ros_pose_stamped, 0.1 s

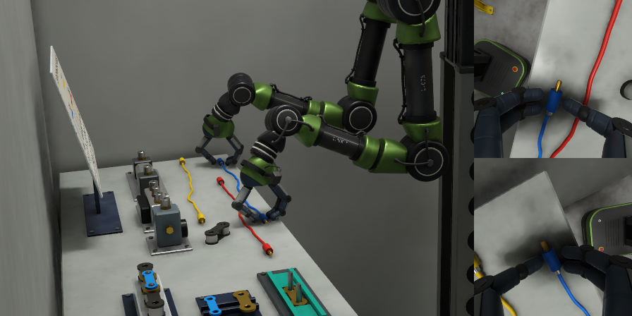R 551 -157 1, 0 -10 -100, -100 8 -1, 26, tips 0 -22 129, 12 21 131, -12 21 130. L 423 314 1, -4 9 -99, 89 45 1, 26, tips 0 22 129, 12 -21 131, -12 -21 130. Base. Camera 368 2019 648, 6 -96 -28, -100 -5 -6
right_pose: {position: {x: 0.5507, y: -0.1571, z: 0.0009}, orientation: {x: 0.676, y: -0.735, z: 0.035, w: 0.034}}
right_gripper: {position: 0.0258}
right_thumb: {thumb_x: 0.0000, thumb_y: -0.0220, thumb_z: 0.1291}
right_index: {index_x: 0.0115, index_y: 0.0207, index_z: 0.1306}
right_middle: {middle_x: -0.0115, middle_y: 0.0212, middle_z: 0.1303}
left_pose: {position: {x: 0.4226, y: 0.3136, z: 0.0007}, orientation: {x: -0.523, y: -0.851, z: -0.030, w: 0.040}}
left_gripper: {position: 0.0260}
left_thumb: {thumb_x: 0.0000, thumb_y: 0.0219, thumb_z: 0.1290}
left_index: {index_x: 0.0115, index_y: -0.0211, index_z: 0.1305}
left_middle: {middle_x: -0.0115, middle_y: -0.0213, middle_z: 0.1302}
base: {forward: 0.0000, left: 0.0000, turn_left: 0.000}

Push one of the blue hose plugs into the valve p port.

right_pose: {position: {x: 0.5498, y: -0.1571, z: -0.0015}, orientation: {x: 0.676, y: -0.735, z: 0.034, w: 0.037}}
right_gripper: {position: 0.0169}
right_thumb: {thumb_x: 0.0000, thumb_y: -0.0170, thumb_z: 0.1291}
right_index: {index_x: 0.0115, index_y: 0.0165, index_z: 0.1305}
right_middle: {middle_x: -0.0115, middle_y: 0.0167, middle_z: 0.1303}
left_pose: {position: {x: 0.4222, y: 0.3133, z: -0.0018}, orientation: {x: -0.524, y: -0.850, z: -0.028, w: 0.043}}
left_gripper: {position: 0.0175}
left_thumb: {thumb_x: 0.0000, thumb_y: 0.0183, thumb_z: 0.1299}
left_index: {index_x: 0.0115, index_y: -0.0170, index_z: 0.1305}
left_middle: {middle_x: -0.0115, middle_y: -0.0163, middle_z: 0.1302}
